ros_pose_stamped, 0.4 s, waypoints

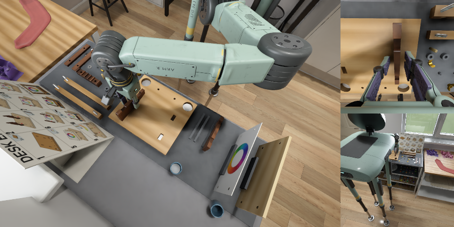R 658 -78 850, 0 0 -100, 4 -100 0, 34. Base. Camera 804 170 1375, -34 -18 -92, -57 82 5
pose: {position: {x: 0.6582, y: -0.0777, z: 0.8502}, orientation: {x: -1.000, y: -0.019, z: -0.002, w: 0.000}}
gripper: {position: 0.0342}
base: {forward: 0.0000, left: 0.0000, turn_left: 0.000}

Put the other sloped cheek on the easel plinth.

pose: {position: {x: 0.6549, y: -0.0635, z: 0.8939}, orientation: {x: -1.000, y: -0.019, z: -0.003, w: 0.001}}
base: {forward: -0.0001, left: -0.0001, turn_left: 0.000}
